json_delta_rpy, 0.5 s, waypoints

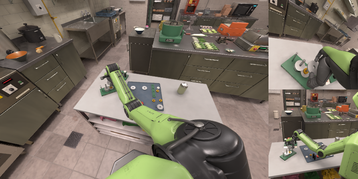R 702 -117 96, 0 0 -100, 99 10 0, 25, tips 17 19 107, 16 75 108, 6 44 63, -10 42 56. Head -28 49. Camera 120 -37 633, 58 -31 -75, -48 -88 0

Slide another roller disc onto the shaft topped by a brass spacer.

{"arm": {"position": {"x": 5.1, "y": 3.4, "z": -11.3}, "rotation": {"roll": 0.3, "pitch": -0.3, "yaw": 0.0}, "grip": 0.10, "thumb": {"thumb_x": 0.2, "thumb_y": 12.8, "thumb_z": -3.7}, "index": {"index_x": 1.9, "index_y": -12.6, "index_z": -4.2}, "middle": {"middle_x": 0.0, "middle_y": 0.0, "middle_z": -0.1}, "ring": {"ring_x": 0.0, "ring_y": 0.0, "ring_z": -0.1}}}
